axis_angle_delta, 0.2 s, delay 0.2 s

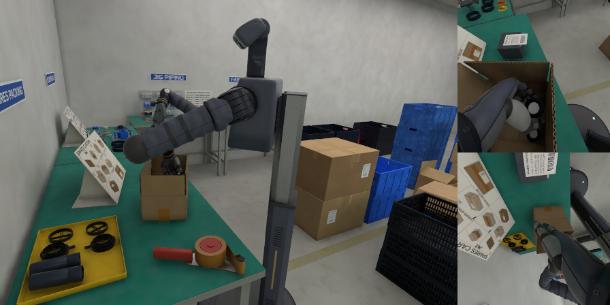R 621 -112 359, 20 97 -10, -41 -1 -91, 30, tips 56 104 74, 27 144 97, 4 153 102, -18 145 98, -40 121 88. L 385 -11 132, -48 -11 -87, -70 64 31, 39, tips 15 -17 124, 21 -70 126, 4 -73 125, -13 -65 122, -28 -67 109. Base. Camera -144 1045 625, 25 -92 -30, -96 -28 5

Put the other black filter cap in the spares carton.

right position: 0.0 0.0 0.0; gripper: 2.9; thumb: 0.0 0.0 0.0; index: 0.1 -0.1 0.1; middle: 0.0 -0.1 0.1; ring: 0.0 0.0 0.0; little: -0.1 0.3 -0.4
left position: 0.0 0.0 -8.3; rotation: -0.07 -0.89 0.46 0.4; gripper: 2.4; thumb: 0.1 -2.2 -0.4; index: -0.1 1.1 -0.3; middle: 0.0 0.9 -0.2; ring: 0.0 0.0 0.0; little: 0.0 -0.1 0.0
base: 0.0 0.0 0.0
